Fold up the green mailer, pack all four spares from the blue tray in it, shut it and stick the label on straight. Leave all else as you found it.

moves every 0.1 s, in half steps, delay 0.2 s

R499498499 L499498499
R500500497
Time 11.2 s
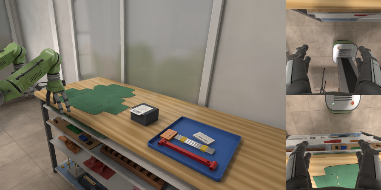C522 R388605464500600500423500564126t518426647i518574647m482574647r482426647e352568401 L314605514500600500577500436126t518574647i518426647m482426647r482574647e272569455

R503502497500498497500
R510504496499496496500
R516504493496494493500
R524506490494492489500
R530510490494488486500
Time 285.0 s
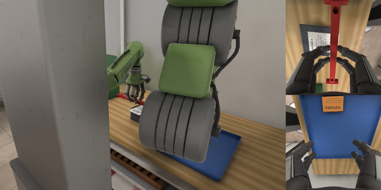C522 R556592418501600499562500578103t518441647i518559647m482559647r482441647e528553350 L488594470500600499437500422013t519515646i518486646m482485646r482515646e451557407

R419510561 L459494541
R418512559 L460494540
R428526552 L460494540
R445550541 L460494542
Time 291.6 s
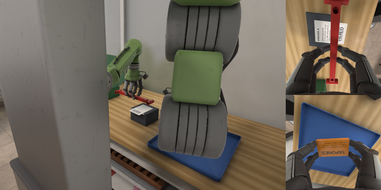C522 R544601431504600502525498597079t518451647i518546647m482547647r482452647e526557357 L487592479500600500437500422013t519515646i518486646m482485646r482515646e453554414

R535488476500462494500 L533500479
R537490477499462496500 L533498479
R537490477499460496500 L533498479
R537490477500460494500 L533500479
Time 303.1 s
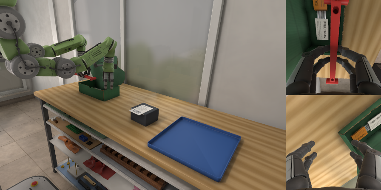C522 R442592529489598514476483596097t518444647i518556647m482556647r482444647e399553466 L387595586501600502439502421013t519515646i518486646m482486646r482515647e331543531

R520452511503536511500 L555502485503500497500e538490504
R520448528503536511500 L558502485e538484501
R520446534503536511500e524440518 L558504485e521490501
R517444534504536510500e523444520 L557508483
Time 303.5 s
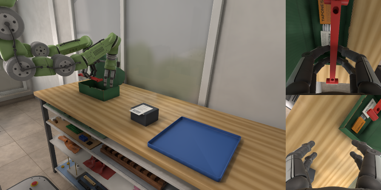C522 R447582525485597521508480598097t518444647i518556647m482556647r482444647e403545463 L401596582502600504439504421013t519515646i518486646m482486646r482515647e341540532

R517442531504534510500 L550516487501500499500e538474507
R517444531504534510500 L537532494e531474509
R517444534504536510500 L523546500
R515446535504536510500 L510556504r500487495
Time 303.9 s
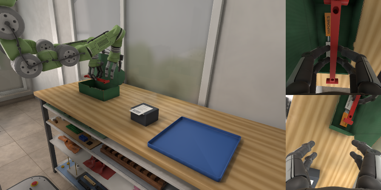C522 R452571533484595527534479592097t518444647i518556647m482556647r482444647e407534467 L413599579502600504439504421013t519515646i518486646m482486646r482515647e349536532

R515444535506536508500 L500560506
R517444534506536508500 L496560501
R511456525504528507500 L493554499
R503476511 L494542497
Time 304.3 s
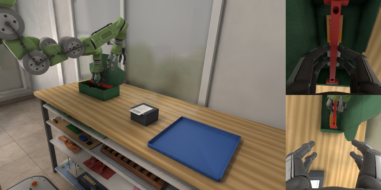C522 R457560541485593534558480579097t518444647i518556647m482556647r482444647e411525470 L416612580502600504439504421013t519515646i518486646m482486646r482515646e352535534

L494526497
hold
hold
hold
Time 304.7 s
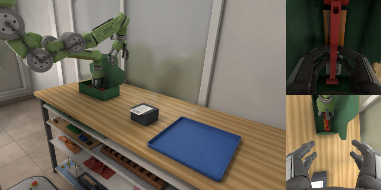C522 R458555543486592537566481573097t518444647i518556647m482556647r482444647e412523471 L416619580503600504439505421013t519515646i518486646m482486646r482515646e353532535

L493502496500500500500
L493502496
hold
hold
R496498499
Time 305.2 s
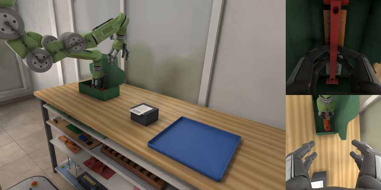C522 R458555543486592537566480573097t518444647i518556647m482556647r482444647e412524471 L416619580503600504439505421013t519515645i518486646m482486646r482515646e353531536

L493502496500500500500
hold
hold
L494498497
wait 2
L493498496
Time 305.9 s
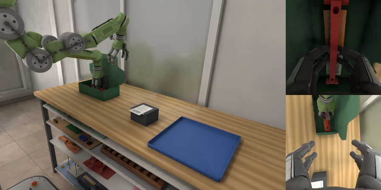C522 R458555543486592537566480573097t518444647i518556647m482556647r482444647e412524471 L416619580503600504439505421013t519515646i518486646m482486646r482515646e353531536

L493496496
hold
hold
hold
hold
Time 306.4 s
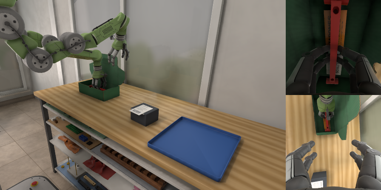C522 R458556543486592537566481573097t518444647i518556647m482556647r482444647e412524471 L416619580503600504439505421013t519515646i518486646m482486646r482515646e354531536

Lt500496499i500506498m500507498r500493498
Lt500500499i500501500m500501500r500499500
Lt500501500i500499500m500499500r500501500
Lt500502500i500499500m500498500r500502500
Lt500502500i500498499m500498499r500502499
Lt500503500i500497499m500498499r500503499
